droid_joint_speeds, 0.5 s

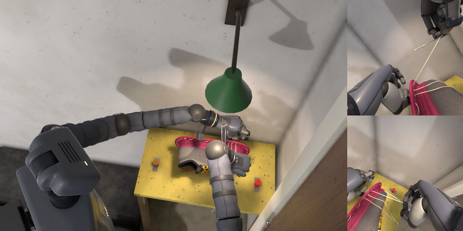R joints 81 23 -76 93 48 -96 107, 618 -67 284, 8 26 -96, 78 -62 -10, 0, tips 17 40 106, 20 51 108, 7 45 63, -10 43 56, -22 42 51. L joints 49 17 -39 70 63 -35 -21, 731 33 222, 39 -39 -84, -65 53 -55, 5, tips 17 -32 106, 18 -62 108, 7 -43 74, -10 -40 66, -21 -39 59. Torso joints 769. Base. Camera 119 -448 1487, 28 47 -83, 87 -50 1

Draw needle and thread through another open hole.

[0.09, 0.22, 0.32, 0.38, 0.07, -0.03, 0.15, 1.00, 0.000, 0.000, 0.000, 0.000, 0.000, 0.000, 0.000, 0.000, 0.000, 0.000, 0.000, 0.000, 0.000, 0.000, 0.000, 0.00, -0.01, 0.00, -0.03, 0.01, 0.02, -0.03, 0.95, 0.000, 0.000, 0.000, 0.000, 0.000, 0.000, 0.000, 0.000, 0.000, 0.000, 0.000, 0.000, 0.000, 0.000, 0.000, 0.000, 0.000, 0.000, 0.000]
